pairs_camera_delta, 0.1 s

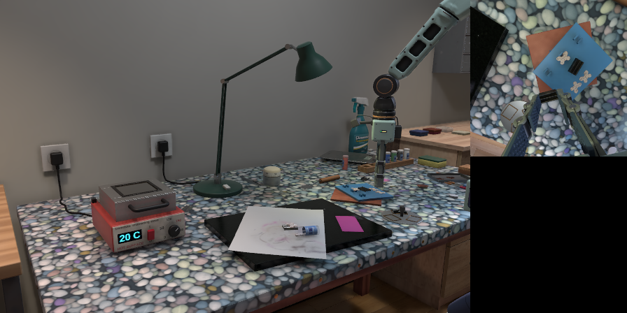R 440 66 1241, 1 97 23, 30 -22 93, 35. Base. Camera 1176, 0 -97 -22

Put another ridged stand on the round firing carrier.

position x=-1 y=+3 z=-30 rotation rx=-0.7 ry=-8.2 rz=-2.2 grip=-4 | base forward=+0 left=+0 turn_left=+0.0
